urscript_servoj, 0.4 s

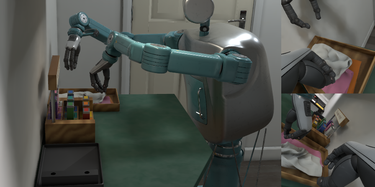R joints 92 43 -45 76 95 -82 -33, 647 -237 932, 6 13 -99, 48 87 14, 33, tips 15 23 125, 21 70 125, 4 71 125. L joints 117 2 -92 84 79 -73 54, 540 -97 866, -17 10 -98, -84 51 19, 0, tips 14 -42 124, 22 -51 126, 4 -50 125. Torso joints 134. Base. Camera 883 1522 1416, -28 -90 -32, -96 29 4
servoj([1.5993, 0.7541, -0.7855, 1.3351, 1.6578, -1.4275, -0.5766]) # right
rq_move(168) # right
set_thumb([0.015, 0.023, 0.125]) # right
set_index([0.021, 0.070, 0.125]) # right
set_middle([0.004, 0.071, 0.125]) # right
servoj([2.0357, 0.0346, -1.6009, 1.4715, 1.3716, -1.2791, 0.9400]) # left
rq_move(255) # left
set_thumb([0.014, -0.042, 0.124]) # left
set_index([0.022, -0.051, 0.126]) # left
set_middle([0.004, -0.050, 0.125]) # left
set_torso([0.134])
set_base([0.000, 0.000, 0.0000])

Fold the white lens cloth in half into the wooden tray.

set_thumb([0.016, 0.022, 0.125]) # right
set_index([0.021, 0.071, 0.125]) # right
servoj([2.0312, 0.0339, -1.6103, 1.4725, 1.3532, -1.2757, 0.9615]) # left
rq_move(249) # left
set_thumb([0.014, -0.034, 0.124]) # left
set_index([0.022, -0.060, 0.126]) # left
set_middle([0.004, -0.059, 0.126]) # left
